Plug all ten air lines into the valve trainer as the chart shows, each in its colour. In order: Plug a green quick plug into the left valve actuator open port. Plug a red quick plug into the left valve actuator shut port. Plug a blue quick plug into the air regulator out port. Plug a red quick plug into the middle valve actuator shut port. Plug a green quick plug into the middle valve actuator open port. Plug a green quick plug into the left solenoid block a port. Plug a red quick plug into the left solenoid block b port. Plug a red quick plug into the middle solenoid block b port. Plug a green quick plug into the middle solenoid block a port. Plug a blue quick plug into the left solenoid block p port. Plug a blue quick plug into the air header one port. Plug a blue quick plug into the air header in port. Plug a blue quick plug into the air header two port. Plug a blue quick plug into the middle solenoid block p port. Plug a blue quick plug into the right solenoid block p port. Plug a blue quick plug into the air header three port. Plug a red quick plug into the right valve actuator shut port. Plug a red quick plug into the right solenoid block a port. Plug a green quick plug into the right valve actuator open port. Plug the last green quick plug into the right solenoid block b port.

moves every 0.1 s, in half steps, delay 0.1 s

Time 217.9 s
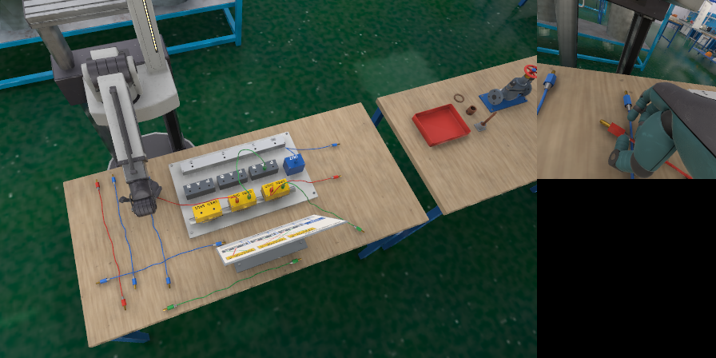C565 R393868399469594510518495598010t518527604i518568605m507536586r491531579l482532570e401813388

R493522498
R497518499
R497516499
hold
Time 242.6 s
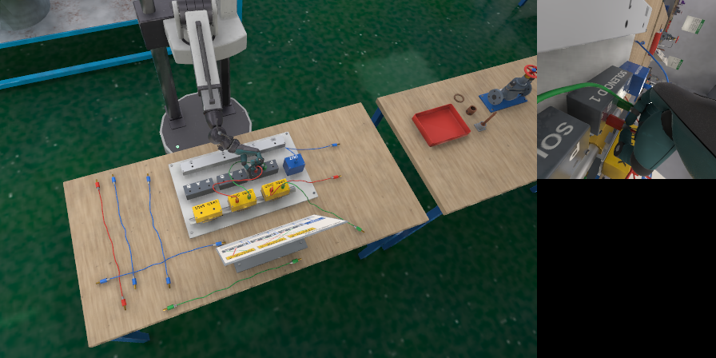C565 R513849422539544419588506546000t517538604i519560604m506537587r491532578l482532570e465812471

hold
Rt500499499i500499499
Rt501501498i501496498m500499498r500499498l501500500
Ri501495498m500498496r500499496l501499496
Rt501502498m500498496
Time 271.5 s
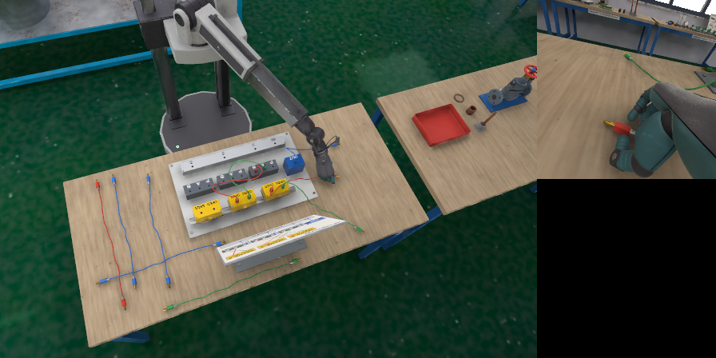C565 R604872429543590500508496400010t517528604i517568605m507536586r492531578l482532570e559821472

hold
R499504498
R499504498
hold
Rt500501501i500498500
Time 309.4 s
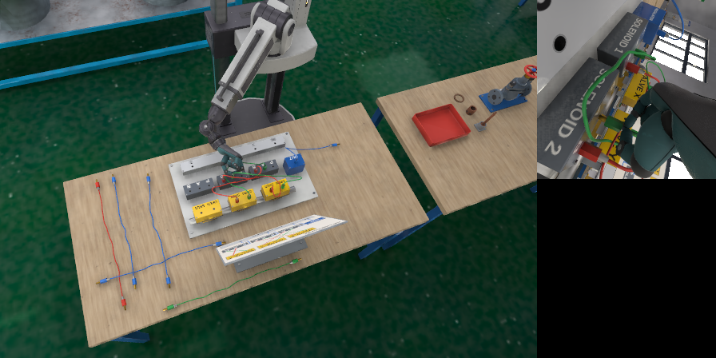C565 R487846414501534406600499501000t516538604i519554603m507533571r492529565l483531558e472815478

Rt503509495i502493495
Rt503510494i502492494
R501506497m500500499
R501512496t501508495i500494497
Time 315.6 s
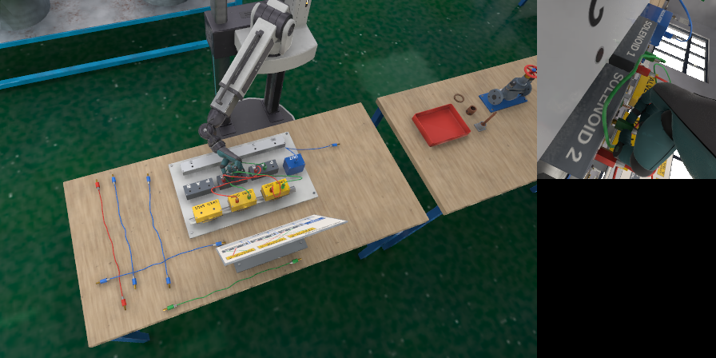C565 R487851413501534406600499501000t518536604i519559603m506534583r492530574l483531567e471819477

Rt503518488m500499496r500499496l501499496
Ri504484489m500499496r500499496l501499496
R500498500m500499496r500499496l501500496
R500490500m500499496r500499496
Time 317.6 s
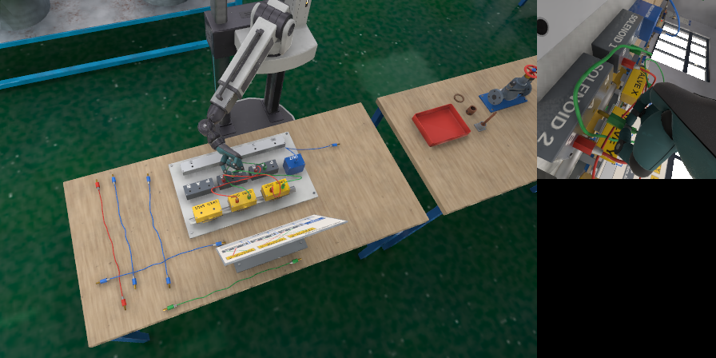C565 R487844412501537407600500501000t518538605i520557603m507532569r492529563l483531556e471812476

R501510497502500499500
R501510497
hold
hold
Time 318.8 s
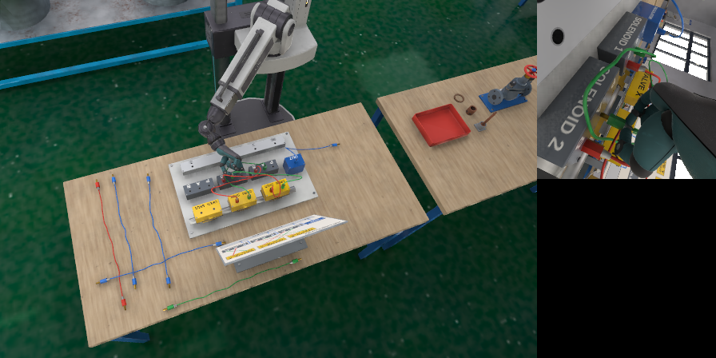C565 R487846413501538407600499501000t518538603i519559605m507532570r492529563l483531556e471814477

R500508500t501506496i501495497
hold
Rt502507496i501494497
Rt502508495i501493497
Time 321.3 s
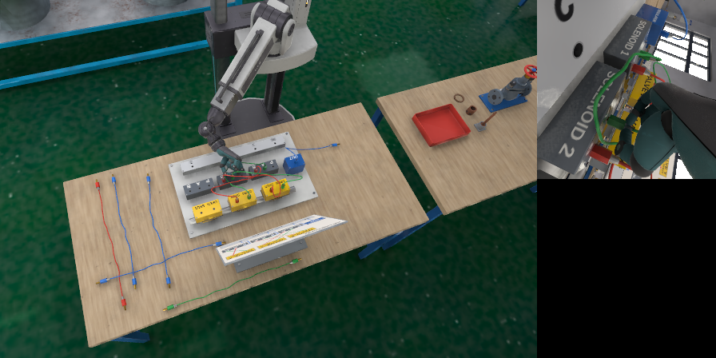C565 R487849414501538407600499501000t517538604i519558604m507532570r492529563l483531556e471816477

R500510500t500504497i501496498m500500501r500501500l501500502
R500512500t500505497i501495498
R499516498t501506497i501494497l501500501
R499516498t502507496i501493496m500500499r499500499
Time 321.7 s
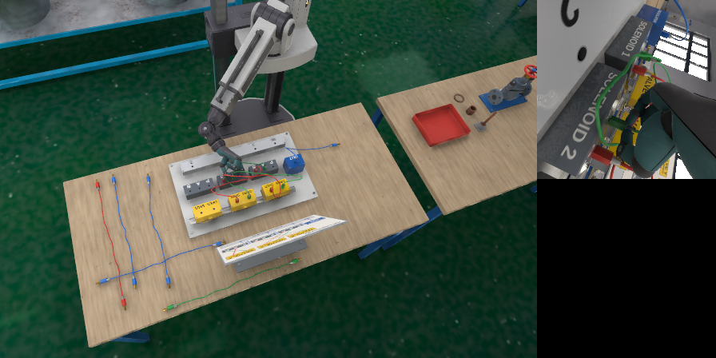C565 R487850414501538407600499501000t515538604i519558604m507532571r492529564l483531557e471817476

Ri501492495
Rt503508495i502491495
R499502496
R499496498
R499494498
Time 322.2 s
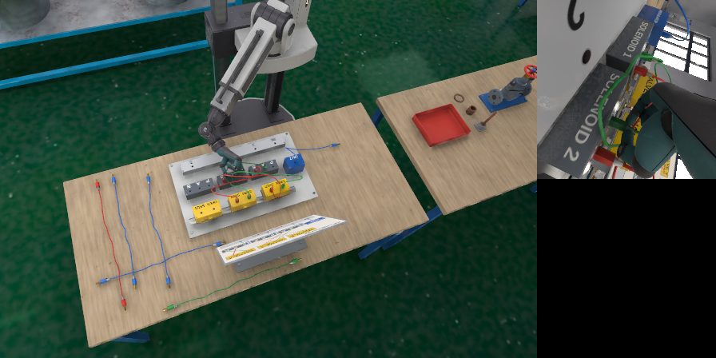C565 R487850414501538407600499501000t516537604i519558603m507532570r492529564l483531557e471817476

R499492498
hold
hold
hold
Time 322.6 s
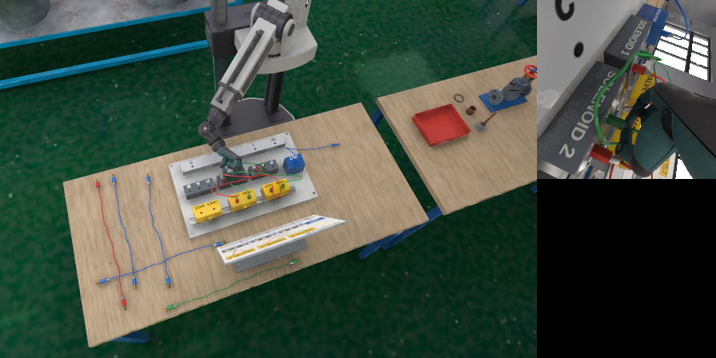C565 R487849413501538407600499501000t517539603i520558604m507532570r492529564l483531557e471816476

Rt500504498i501496498r500500499
Rt500499500i500500499r499500500l499500500
Ri500501500r499500500l499500500
Rr500501500l501500500
Rt500499500i500501500r501500500l501500500
Rt500498500i500501500
Rt500495501i499505501m500500501l500500501
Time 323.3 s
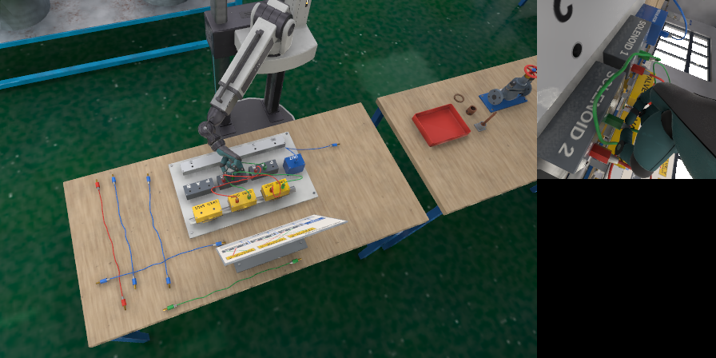C565 R487849414501538407600499501000t517538603i520559604m507532570r492529565l483531556e471816477

Rt501494501i499505501m500501508r499501504l500499505
Ri499504501m500501511r499501506l500501509
Rt500497500m500503512l500501506
R501500504m499503509r500501503l500501504
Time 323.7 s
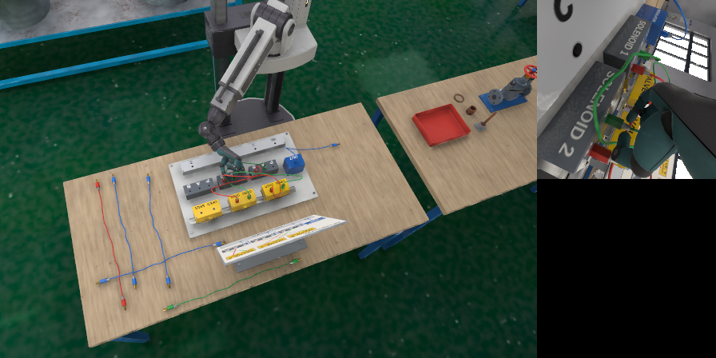C565 R487849414501538407600499501002t518532604i519564605m507533580r492530571l482531563e471816477

R500496511r500501503l501500505
R501490521i499500500m500501503r500501503l501500505
R500484530m500501502r499501503l500500504
R500478534r499500502
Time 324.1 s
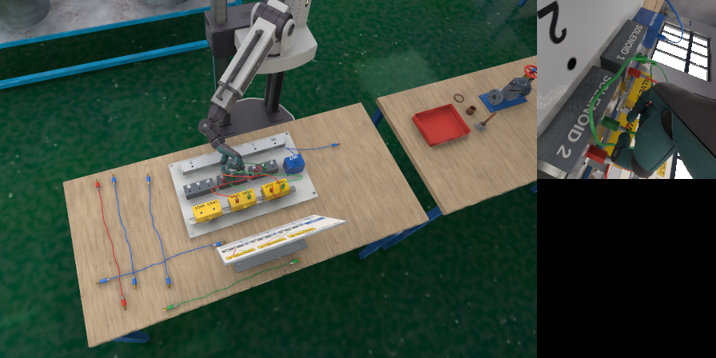C565 R487847418501538407600499501004t517531604i518565605m506536586r492531575l482531568e471814481

R500470536r500500502l500501502
R501472527
R500486513r500500501l501501502
R501498502r500500501l500501502
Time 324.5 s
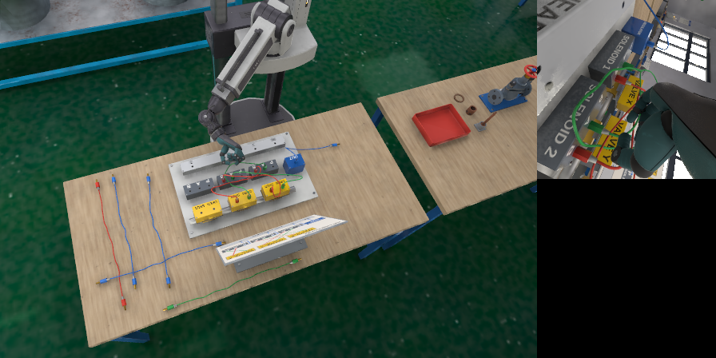C565 R487842424501538407600499501005t517531604i518565605m506536586r491531577l482531569e472809486

hold
hold
R489488498498502501500t500496500i499503500
R475476494496506501500
R456472480497514499500t500497500
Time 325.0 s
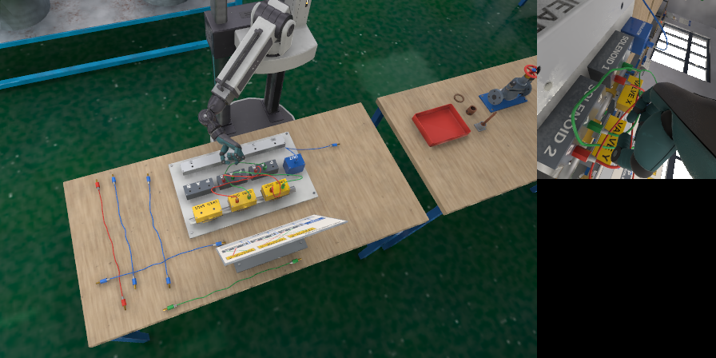C565 R485840424500537407600500500007t517529604i518566605m506536587r491532578l481532571e470808487

R442474463497524492500i500501500
R433474450499534485500
R432474442501542478500
R436476440501544474500
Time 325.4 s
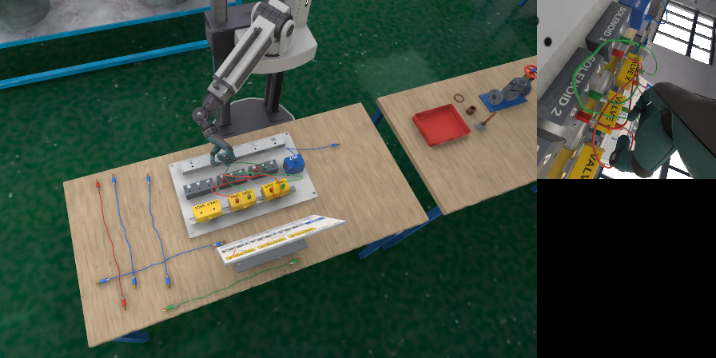C565 R472834416485537408598492481010t517527604i518568605m506536587r491532578l481532571e466805483

R442478444501542472500
R445482448500540470500
R448484451499538468500
R455486457498536471500
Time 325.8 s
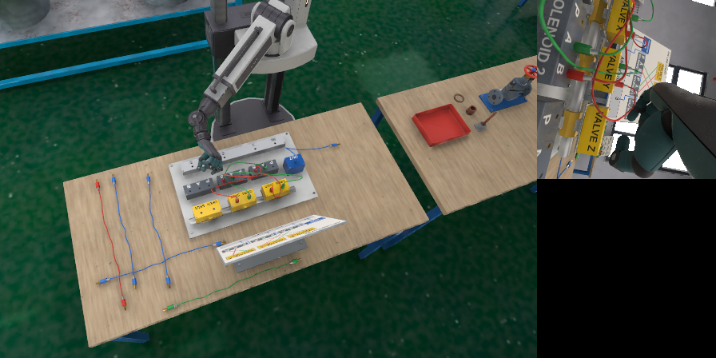C565 R458831405468543416585473454010t517527604i518568605m506536587r491532578l481532571e464805477

R464490464499530475500
R482494479498518484500
hold
R502500499500502500500
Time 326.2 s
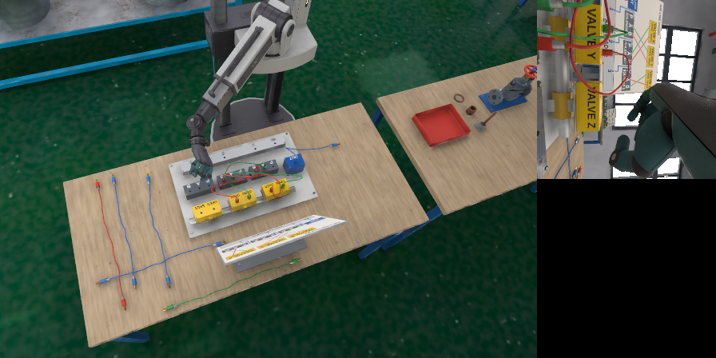C565 R452829400461548421571461441010t517527604i518568605m506536587r491532578l481532571e464804473

hold
hold
R501502497
B505495500
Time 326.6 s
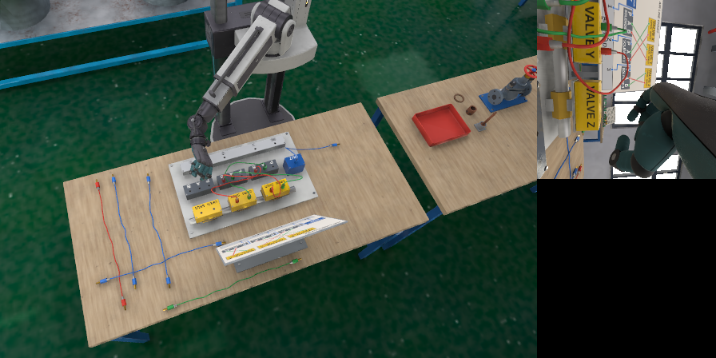C565 R452829400461548421571461441010t517527604i518568605m506536587r491532578l481532571e464804473

B514486500
B524476499
B533468499
B539461499
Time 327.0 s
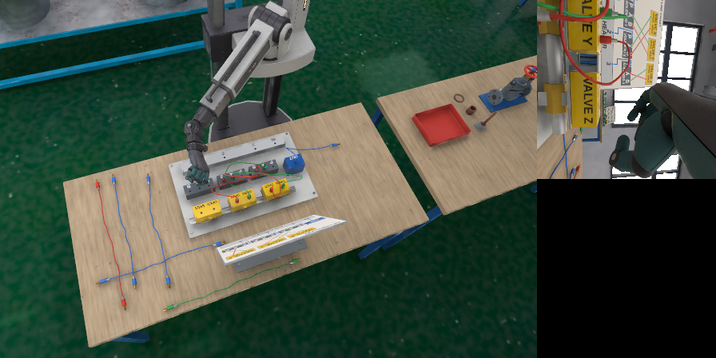C565 R447829388460548422571461441010t517527604i518568605m506536587r491532578l481532571e459805461

R499500498 B543457499
B544455499
B543457500
B539461500
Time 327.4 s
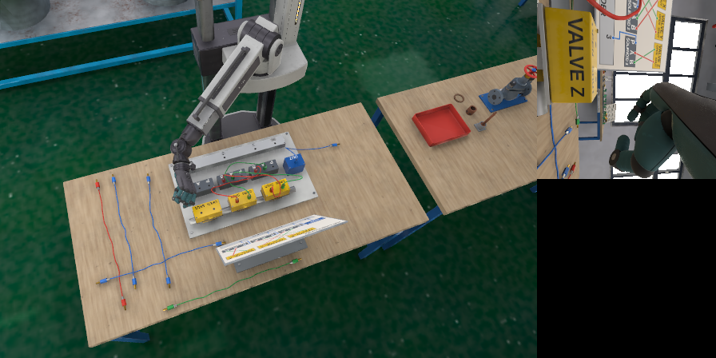C565 R435829365460548422570461441010t517527604i518568605m506536587r491532578l481532571e448804439

B533467499
B525475499
B516485500
hold
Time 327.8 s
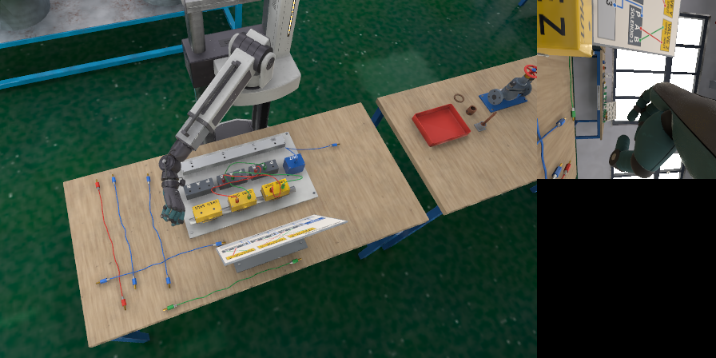C565 R429829350460548422570461440010t517527604i518568605m506536587r491532578l481532571e441804425

hold
hold
hold
hold
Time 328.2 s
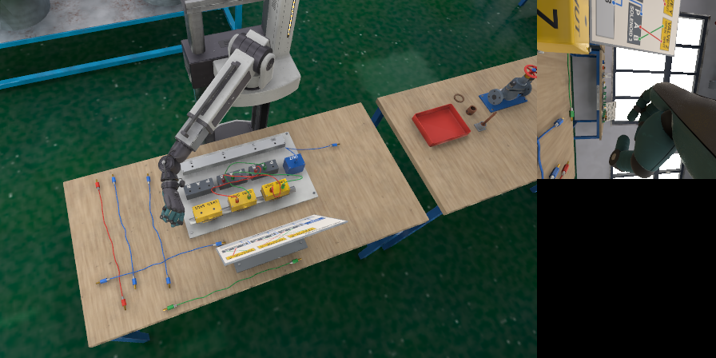C565 R429829351460548422570461441010t517527604i518568605m506536587r491532578l481532571e441804424

hold
hold
R486498486500512487500
R472494470499524475500
R465494462499530468500
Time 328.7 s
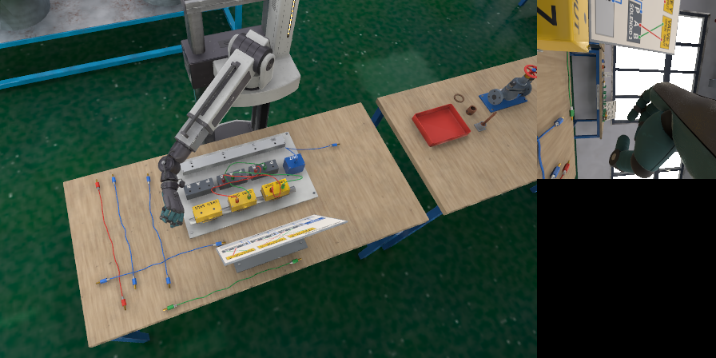C565 R427829349459550424564457437010t517527604i518568605m506536587r491532578l481532571e441804422

R465496462498532465500
R467498463497532463500
R469500462497532461500
R474502465497532463500
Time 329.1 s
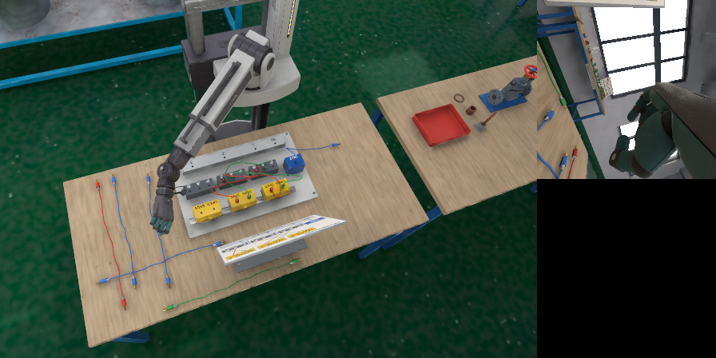C565 R419829342457560432536443426010t517527604i518568605m506536587r491532578l481532571e441804415

R477506466497532463500
R480508467497532461500
R481510466498532460500
R488514466498530460500
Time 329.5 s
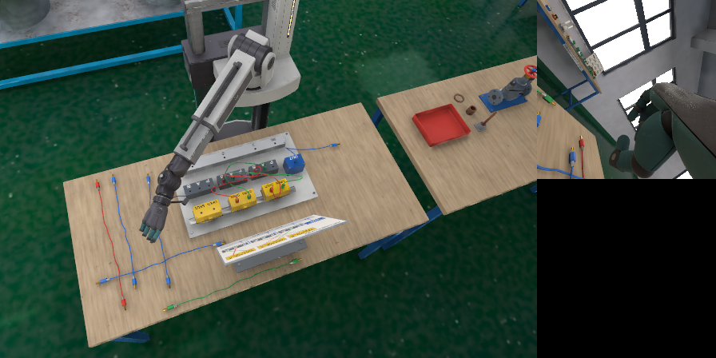C565 R414830335462570440501436423010t517527604i518568605m506536587r491532578l481532571e443804406

R490516467497530461500
R493520469497530461500
R497522469498530460500
R502524470498530460500
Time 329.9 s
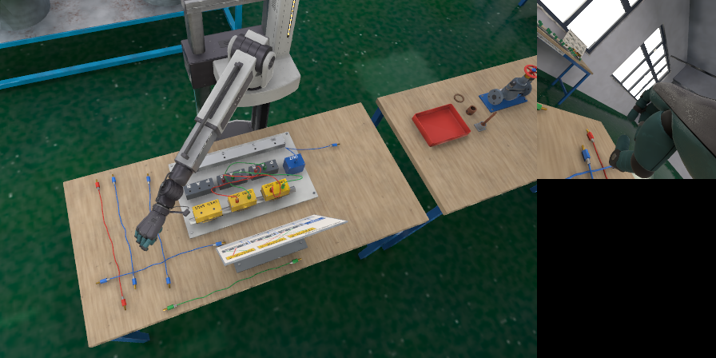C565 R412835329471579446466439428010t517527604i518568605m506536587r491532578l481532571e445805397

R506526468498530460500
R508528469500530460500
R513532470500528460500
R519538470501528461500
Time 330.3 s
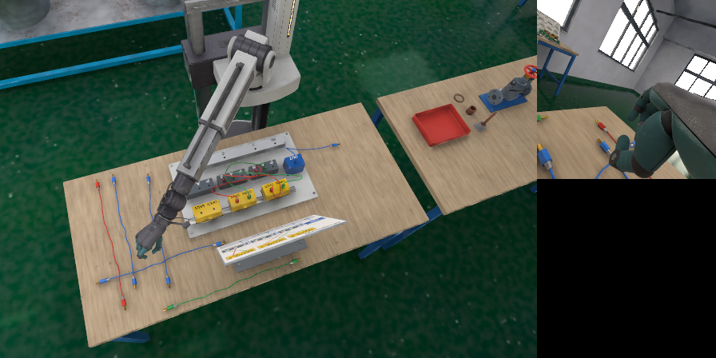C565 R414841323485585450435453440010t517527604i518568605m506536587r491532578l481532571e448806387

R521542471503530461500
R526546472505530460500
R530552472505530462500
R532558476507526466500
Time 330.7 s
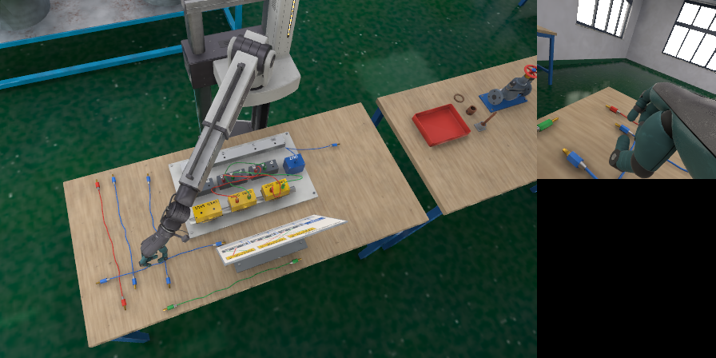C565 R419851317500588453413476456010t517527604i518568605m506536587r491532578l481532571e452808376

R531558480509522471500
R521552488510516480500
R513542495507508489500
R506526500504502494500
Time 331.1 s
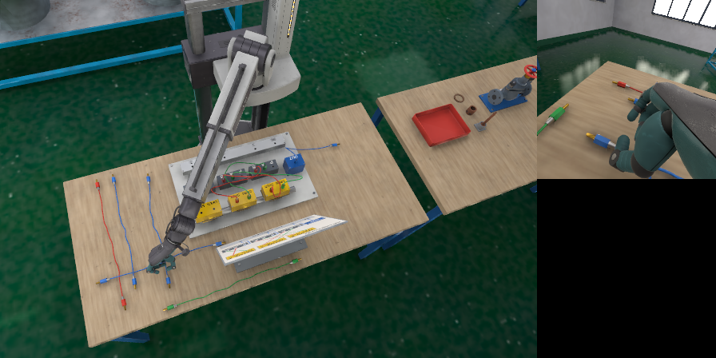C565 R424862314510589456405495469010t517527604i518568605m506536587r491532578l481532571e454814369

hold
hold
hold
hold
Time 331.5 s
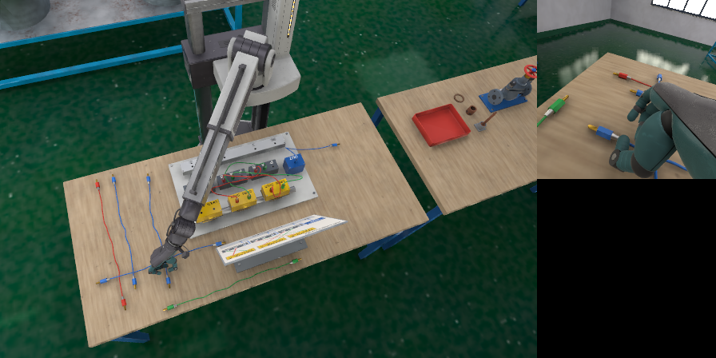C565 R425865314511590458405497469010t517527604i518568605m506536587r491532578l481532571e454814369

hold
R500498500
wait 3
R509508484
R515516471
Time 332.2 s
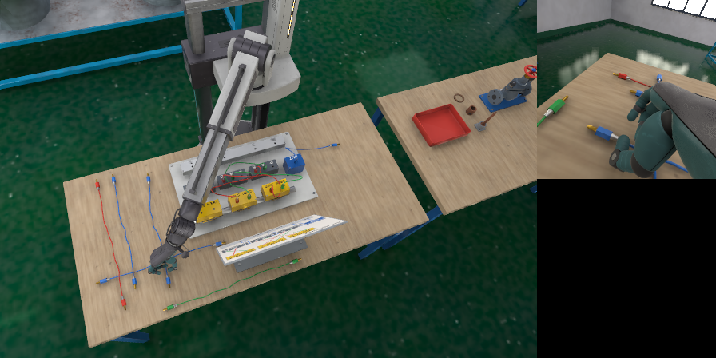C565 R425865314511590458405497469010t517527604i518568605m506536587r491532578l481532571e454815368

R515522471
R510524481
R507524489
R504522492
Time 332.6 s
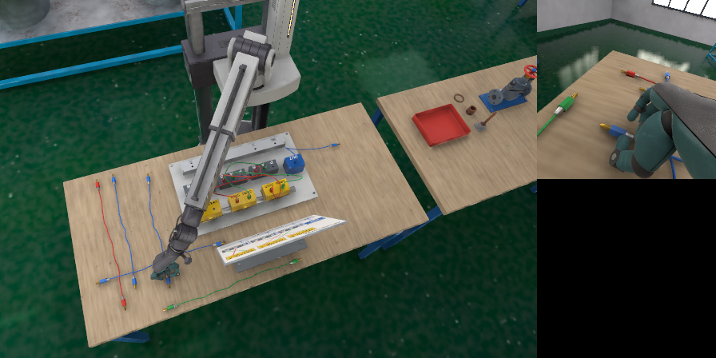C565 R427869309511590458405497469010t517527604i518568605m506536587r491532578l481532571e456819364

R503518497
R502516499
hold
hold
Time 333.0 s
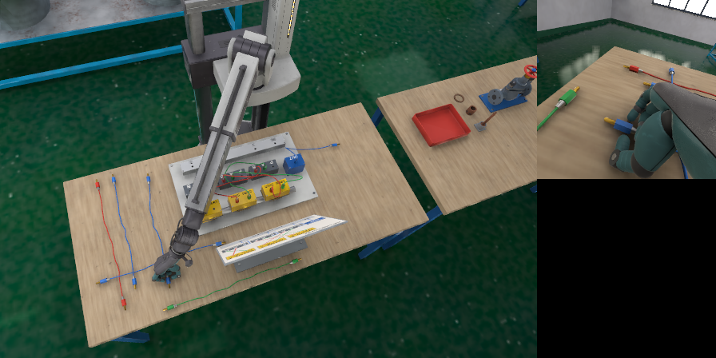C565 R428873309511590457405497469010t518527603i518568605m506536587r491532578l481532571e456822364

hold
Rt500503501i500497500
Rt500505501i501495500
hold
Ri500495499
Rt499502500i500495499
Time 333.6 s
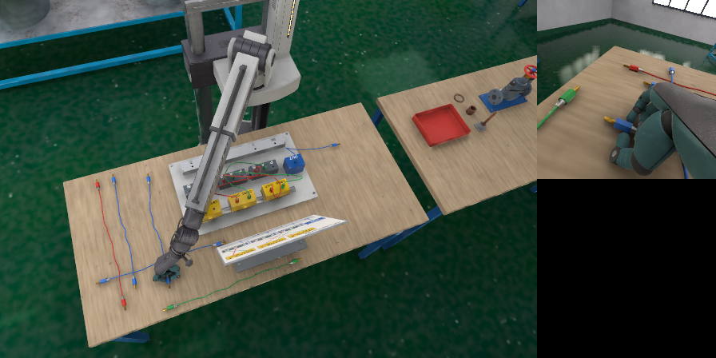C565 R428873309511590458405497469004t518531604i519563605m506536587r491532578l481532571e456822364

Rt499502500i500495499
Rt499499500i500499500
Rt500502499i501497498m500500499r500499498l501500499
Rt500505497i501494496m500498496r500499496l502499496
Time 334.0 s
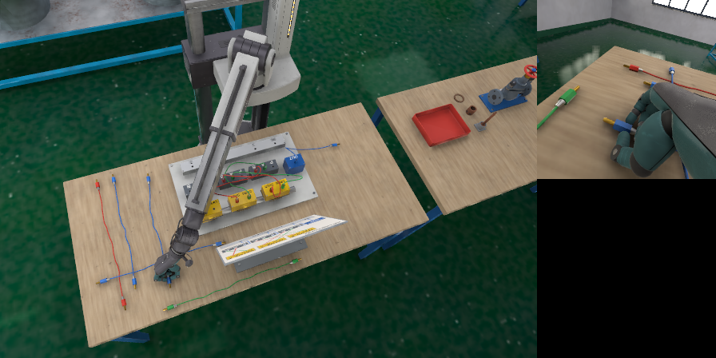C565 R428873309511590458405497469002t518532604i519560605m506536587r491532578l481532571e456822364

Rt500508497i502492495
R499498498m500498496r500499496l502499496
R501492497t499507497i501492496m500498496r500499496l502500496
R502484499t500506497i501493497m501498496r500499496l501499496
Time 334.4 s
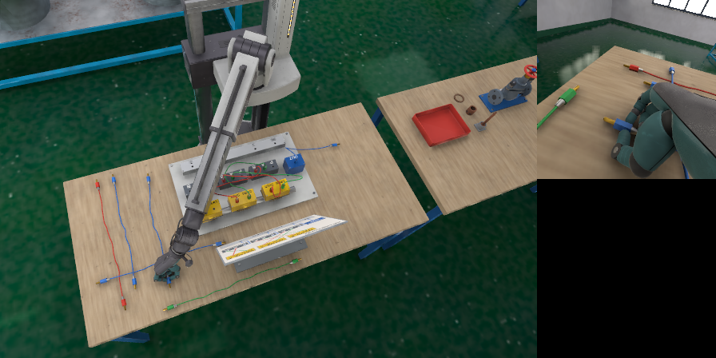C565 R428873309511590458405497469000t519534604i520558603m506534582r492530574l483531566e456821363

R501478502t500503498i500497499m501499496r500499496l501499496
R499470503m500499496r500499496l500500497
R499462504m500499496r500499496
R499468504m500499496r500499496l500501499
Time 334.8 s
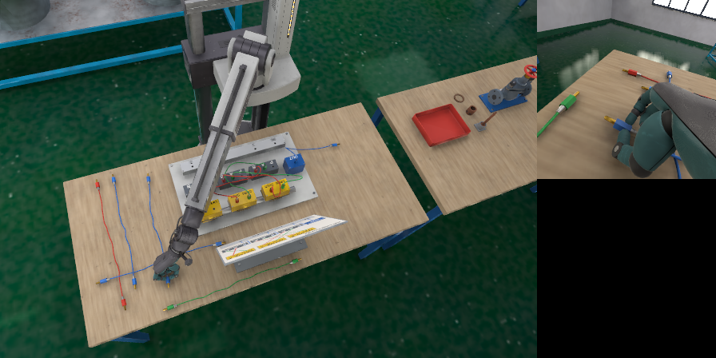C565 R428867309511590458405497469000t519535604i519558603m507532577r492529570l483530561e456816364

R501484502
hold
Rm500501498r500500498l501500500
hold
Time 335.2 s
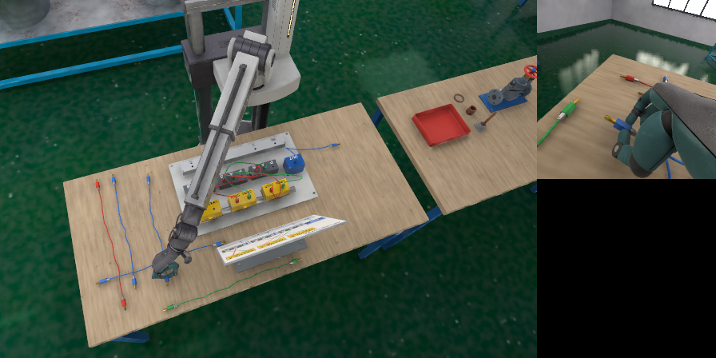C565 R427864310511590458405497469000t519535604i519558603m507532573r492528567l483531559e456814365

R500490500498502501500
R500472500496502501500
R499448503494504502500
R499430504494504500500
R499416504491506499500
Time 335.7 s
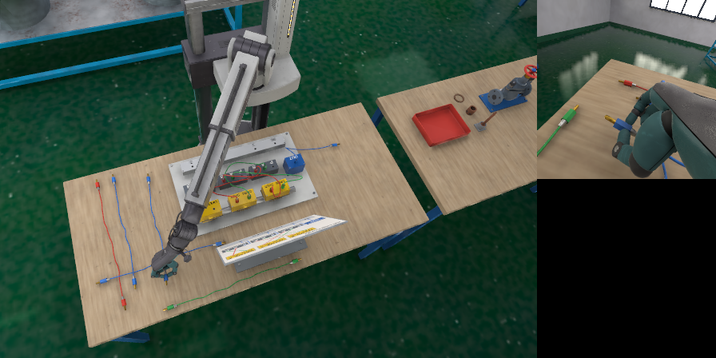C565 R427857310509589455404495471000t519535604i519558603m507533572r492528567l483531559e456807367

R498406507489508500500
R496400508489508500500
R496398508489508500500t499503497r500501498
R498400505489508500500t500504496i501496498m500500499r500500497l500500499
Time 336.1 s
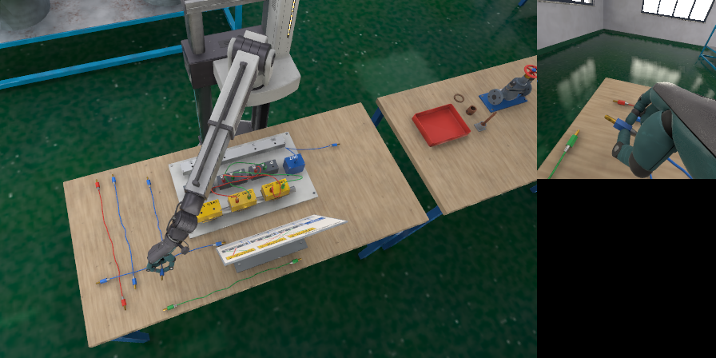C565 R426837311507585448403494477000t519535604i519558603m507533572r492528567l483531559e458791370

R498400507487506500500t499503497i500496499m500500498
R498400507487506498500t499504496i501495498r499500497
R496400508487508498500t499503497i501496498l501500499
R496404506487508500500t499501497i501496498
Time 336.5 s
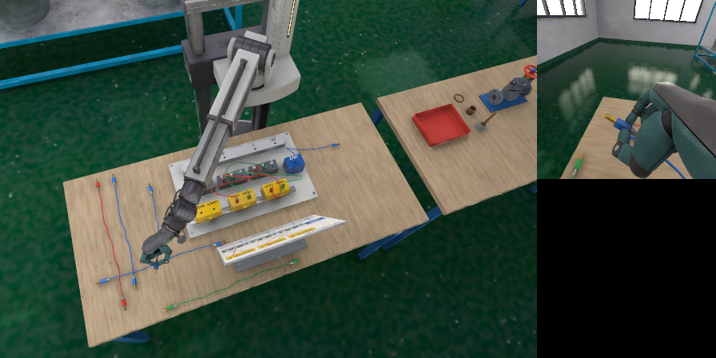C565 R425815313505580440402493482000t519536604i519559604m507533571r492528565l483531557e458775374

R498414505489506500500t499502497l501500501
R499440504493504498500t499503497i500495498
R501472502496502499500t499502498i500497499m500500501
Rr500501499
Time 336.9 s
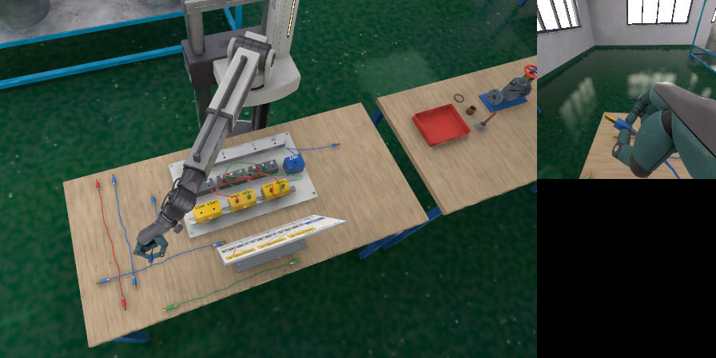C565 R425800314503576435401493487000t519536604i519559604m507533570r492529565l483531557e459766376

Ri501496498l500500502
Rm500500501
hold
hold
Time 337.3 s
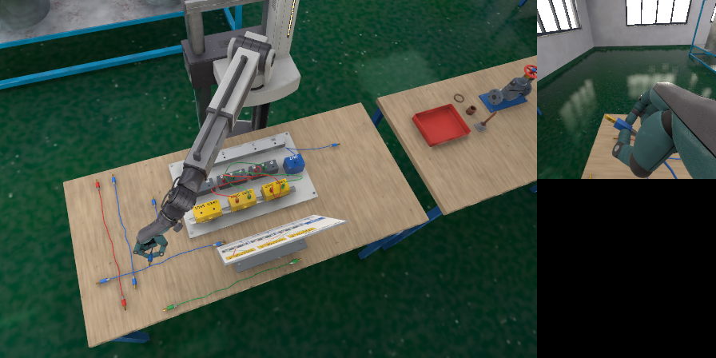C565 R425799314503576435401492487000t519536604i519559604m507533572r492529565l482531558e459766376

B495500500
B485501500
B473502500
B462504500
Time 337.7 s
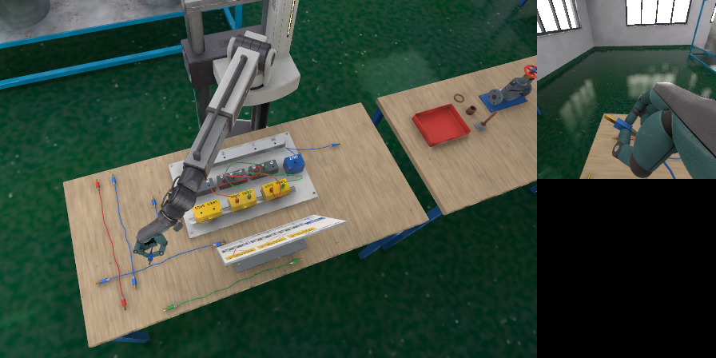C565 R424800317503576435401492487000t519536604i519559604m507533572r492529565l482531558e457766382

B453504500
B445505500
B438505500
B434506500
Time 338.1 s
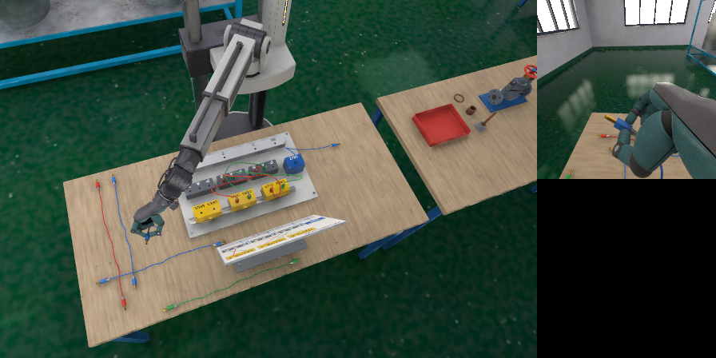C565 R418800337503576435401492487000t519536604i519559604m507533572r492529565l482531558e451766403

B431506500
B431506500
B433506500
B437506500
